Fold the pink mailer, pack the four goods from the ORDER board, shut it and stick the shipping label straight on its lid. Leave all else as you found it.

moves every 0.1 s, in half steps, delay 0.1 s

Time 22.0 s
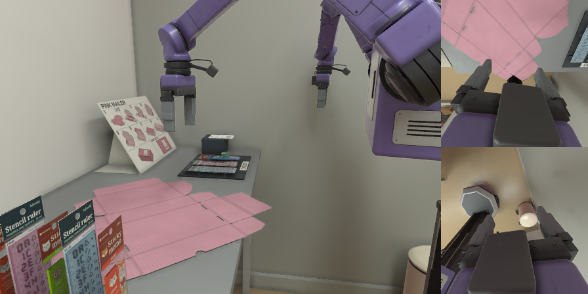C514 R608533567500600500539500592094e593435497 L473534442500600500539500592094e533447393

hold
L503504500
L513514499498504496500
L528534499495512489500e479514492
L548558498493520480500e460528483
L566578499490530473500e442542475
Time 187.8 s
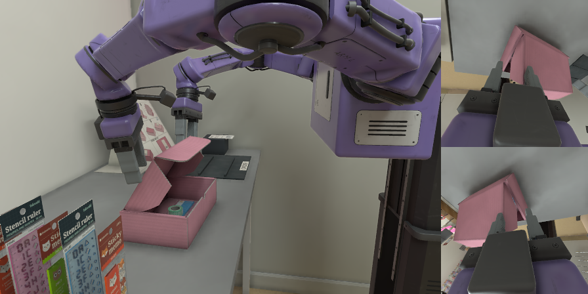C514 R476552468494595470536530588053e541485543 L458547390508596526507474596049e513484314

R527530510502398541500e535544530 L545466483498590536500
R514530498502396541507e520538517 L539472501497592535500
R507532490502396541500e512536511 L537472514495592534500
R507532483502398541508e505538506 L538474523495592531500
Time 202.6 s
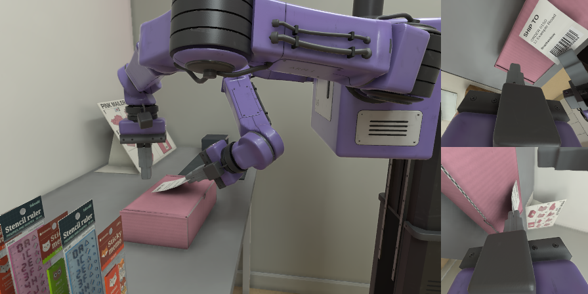C514 R480564427427547550452413512000e512493470 L457558418500600500600500499000e494489346

R506522499 L527556605500540500500e484538585
L521562573e491544560
R502506501 L512558538502508501500
L505548511
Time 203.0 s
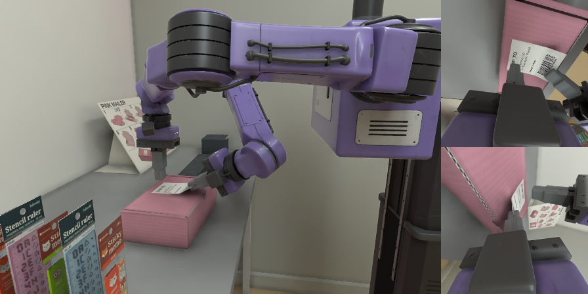C514 R480567427427547550452413512000e512495469 L461567434500600499597499476000e491496358

L500538500
L501524498
R500498500500498500514
R497496500 L498512499
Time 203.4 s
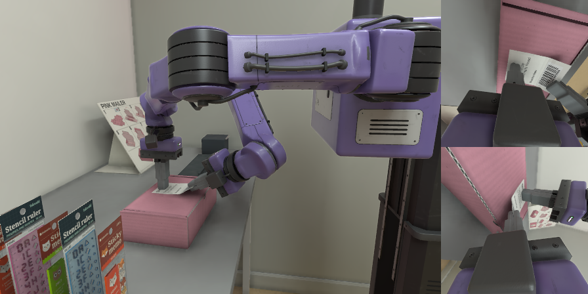C514 R480567427427547550452413512000e512495469 L461572435499600500597501476000e491498359

R496492499
R504490495
R515494486e503498485
R532494476e507494473
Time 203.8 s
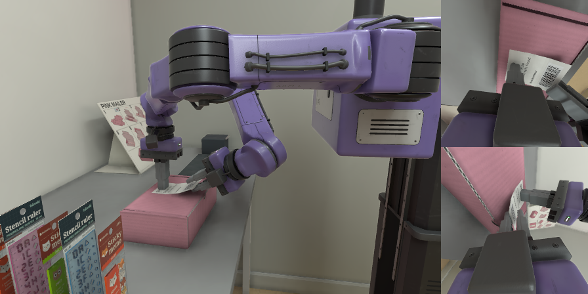C514 R481566427427547550452413512014e512494468 L461572435499600500597501476000e491498359

R543490472498502499505e509488467
R553474489490502493500
R556458519479504487507
R544458565467506481500e487452612
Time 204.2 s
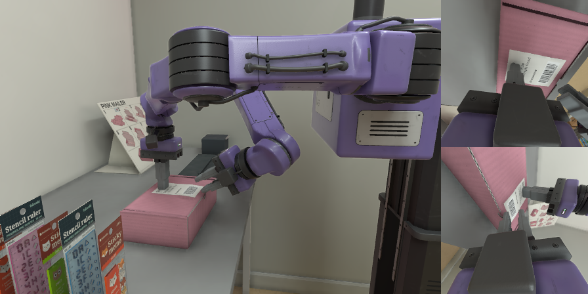C514 R489563423428550548450414514027e513489467 L461572435499600501597501476000e491498359

R527464602461508476508e489472673
R513472624456510472500e504504721
R509472630454510471508e534522738
R509474630453510473500e568534741
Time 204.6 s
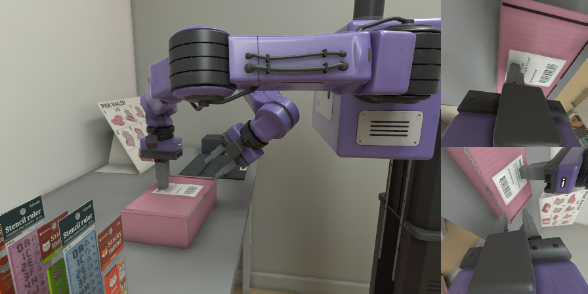C514 R494557439438569537440428535043e512487500 L461572435499600500597501476000e491498359

R509474630454510471507e606542734
R507472629456512465500e633540707
R506472621460512463500e643532667
R504480585471510471500
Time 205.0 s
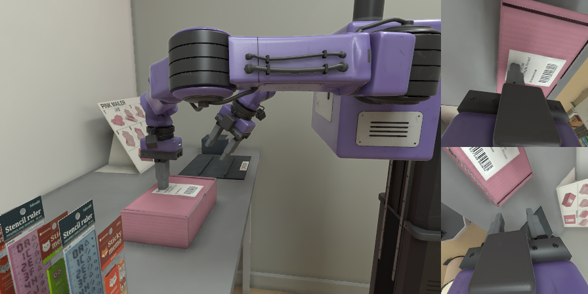C514 R495553459452585521432449553049e526492530 L461572435499600500597501476000e491498358

R502490544
R498498513
hold
hold
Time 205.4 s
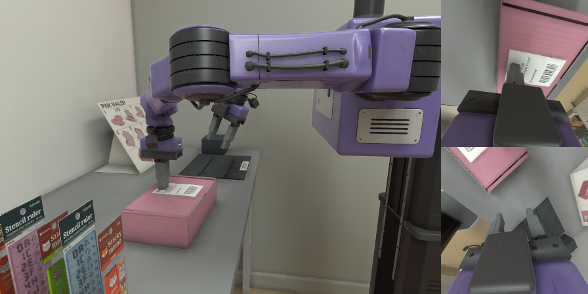C514 R496550470464593512429465561049e539495543 L461572435499600500597501476000e491498359

hold
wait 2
R494504501501500498500
hold
hold
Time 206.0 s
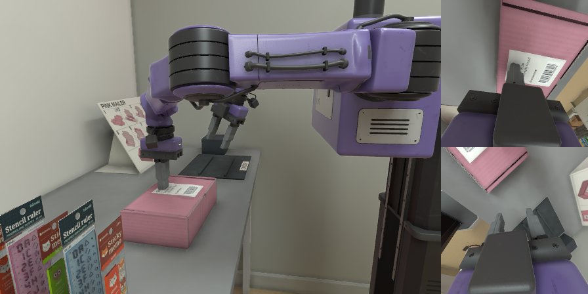C514 R496550470464593512429465561049e539494543 L461572435499600500597501476000e491498359

hold
hold
L498498499
L501486498
L511480498
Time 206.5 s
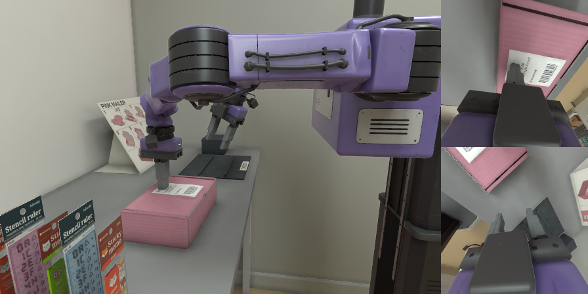C514 R495551470465593513429465561049e539495543 L461572435500600500597500476000e491497358

L525480496500500500534
L548490488e502490477
L563502485e504494468
L549518487e502506477
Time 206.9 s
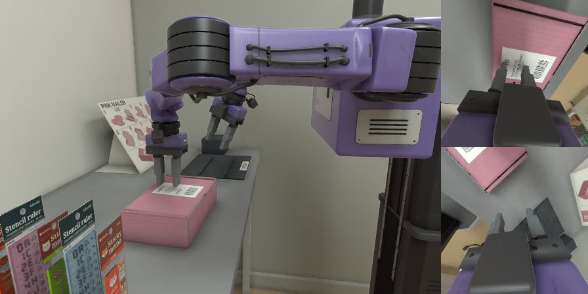C514 R495551470465593513429465561049e539495543 L466569434499600500597501476034e492495357

L528528493
L508526499
L502512501
L500496500
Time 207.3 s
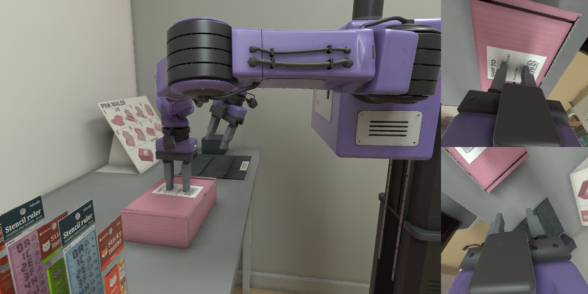C514 R495550470465593513429465561049e539495543 L471572432499600500597501476034e492496354

L503484500
L510478497
L519480494
L528490493
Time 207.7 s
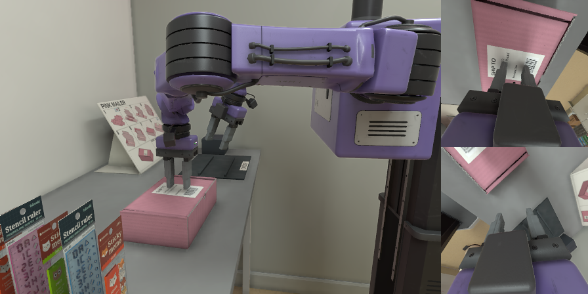C514 R495551470465593513429465561049e539495543 L473570432500600500597501476034e492494353

L530502492
L522518494e500512493
L512530497
L503526500
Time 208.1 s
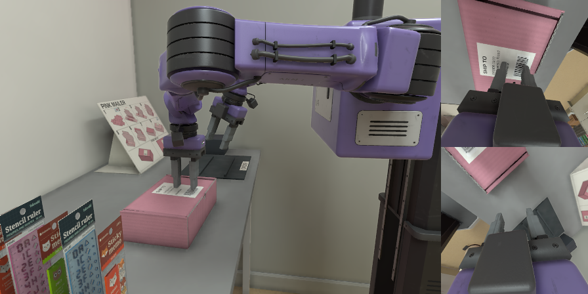C514 R495550470465593513429465561049e539495543 L477572431500600500597500476034e492495351

L500514500
hold
hold
hold
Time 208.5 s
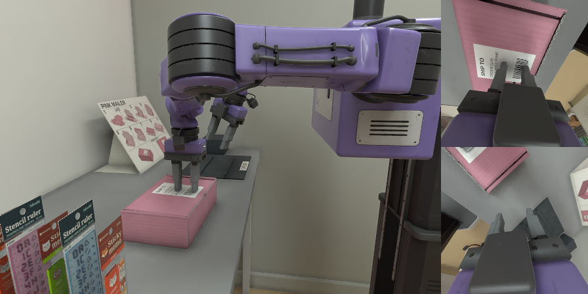C514 R495550470465593513429465561049e539495543 L477573431499600500597501476034e492495352

L500488500
L501466498500498497503
L498430489500496500500e506462482
L497408473500490500510e512450464
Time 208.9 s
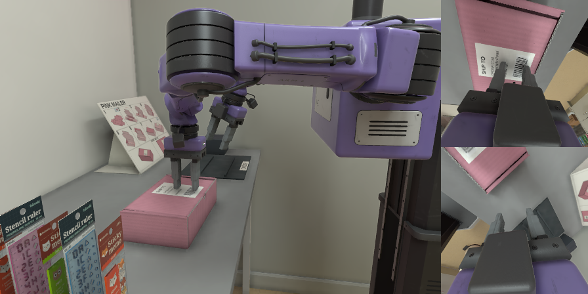C514 R495551470465593513429465561049e539495543 L477568431500600500597500477037e493492351

L495414439500480500500e520452435
L490436408498470499511e528464414
L487456386498462499500
L486466378500460497511
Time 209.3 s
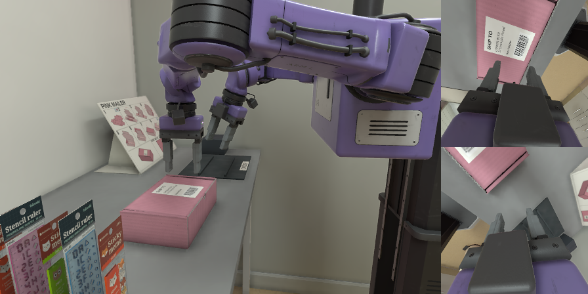C514 R495551470465593513429465561049e539495543 L475555418499600500600501491058e497485338

L485470375500458500500
L488472375500458500511e561494396
L488472375498458499500e564498406
L488472382498460499500e564504416
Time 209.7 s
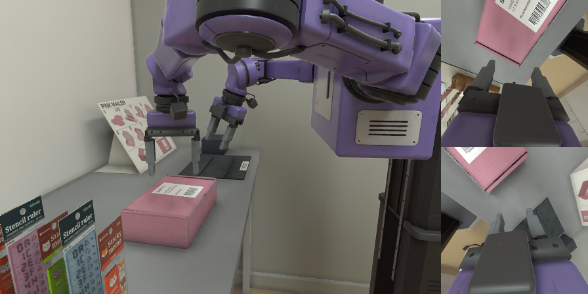C514 R495551470465593513429465561049e539495543 L473550397499600501599501516080e507483320

L491480414498472499500
hold
hold
hold
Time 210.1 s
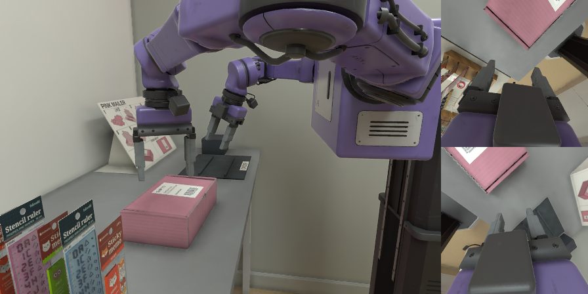C514 R495550470465593513429465561049e539495543 L472548386499600500596500528080e513484313

hold
hold
hold
hold
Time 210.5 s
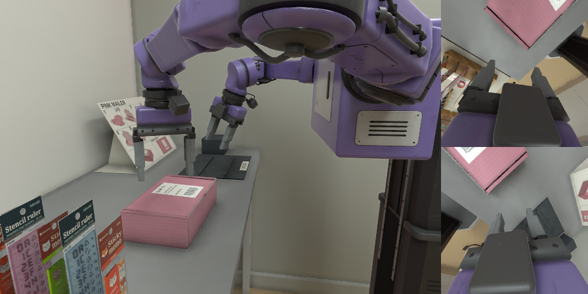C514 R495551470465593513429465561049e539495543 L472548386500600500596500528080e513484313

hold
hold
hold
hold
hold
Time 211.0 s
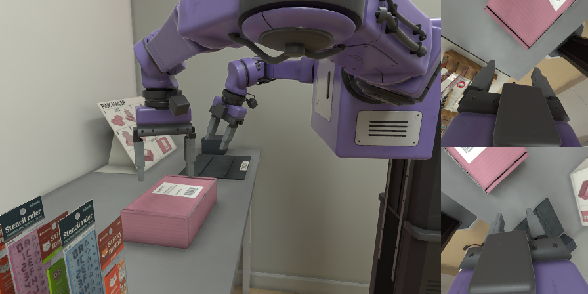C514 R495551470465593513429465561049e539495543 L472548386500600500596500528080e513484313

hold
hold
hold
hold
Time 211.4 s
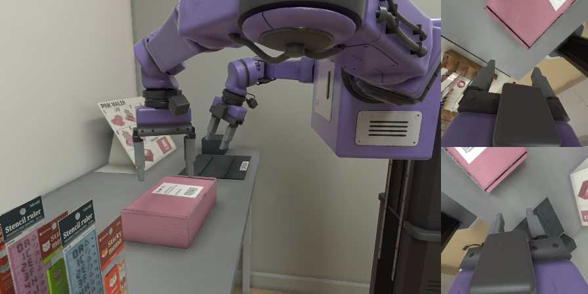C514 R495551470465593513429465561049e539495543 L472548386500600500596500528080e513484313

hold
hold
hold
hold
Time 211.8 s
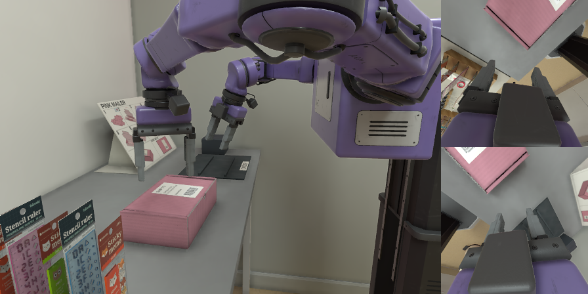C514 R495551470465593513429465561049e539495543 L472548386500600500596500528080e513484313

done
